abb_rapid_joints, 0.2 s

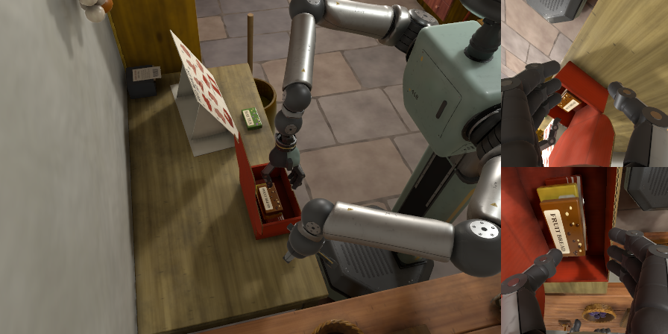R joints 106 15 -115 97 -58 11 -7, 537 -1 962, 6 16 -99, -100 0 -6, 56, tips 0 -37 145, 23 37 146, 0 37 146, -23 37 146. L joints 106 45 -115 88 -68 34 -13, 543 229 990, -18 -37 -91, 82 46 -34, 59, tips 0 40 145, 23 -37 147, 0 -37 147, -23 -37 147. Torso joints 766. Base. Camera 796 666 1961, -14 -59 -79, -97 22 1
T_ROB_R: MoveAbsJ [106.3,14.9,-114.8,96.7,-57.9,11.0,-7.0], vmax, fine, tool0;
T_ROB_R: g_MoveTo 56.4;
T_ROB_R: Set_thumb [0.0,-37.5,144.7];
T_ROB_R: Set_index [23.0,37.0,146.4];
T_ROB_R: Set_middle [0.0,36.6,146.5];
T_ROB_R: Set_ring [-23.0,36.5,146.3];
T_ROB_L: MoveAbsJ [105.5,45.0,-114.9,88.3,-68.4,34.0,-13.2], vmax, fine, tool0;
T_ROB_L: g_MoveTo 58.8;
T_ROB_L: Set_thumb [0.0,39.5,145.1];
T_ROB_L: Set_index [23.0,-37.4,146.6];
T_ROB_L: Set_middle [0.0,-37.0,146.6];
T_ROB_L: Set_ring [-23.0,-37.4,146.9];
Set_torso [765.6];
Set_base [0.0,0.0,0.0];

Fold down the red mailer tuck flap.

T_ROB_R: MoveAbsJ [104.9,20.6,-113.9,103.0,-53.8,5.8,-6.3], vmax, fine, tool0;
T_ROB_R: g_MoveTo 46.8;
T_ROB_R: Set_thumb [0.0,-32.8,144.3];
T_ROB_R: Set_index [23.0,34.8,146.4];
T_ROB_R: Set_middle [0.0,33.7,146.5];
T_ROB_R: Set_ring [-23.0,34.3,146.5];
T_ROB_L: MoveAbsJ [100.2,48.4,-109.4,81.5,-67.3,43.6,-2.6], vmax, fine, tool0;
T_ROB_L: g_MoveTo 55.7;
T_ROB_L: Set_thumb [0.0,37.3,145.1];
T_ROB_L: Set_index [23.0,-35.4,147.0];
T_ROB_L: Set_middle [0.0,-35.4,146.6];
T_ROB_L: Set_ring [-23.0,-35.1,146.4];
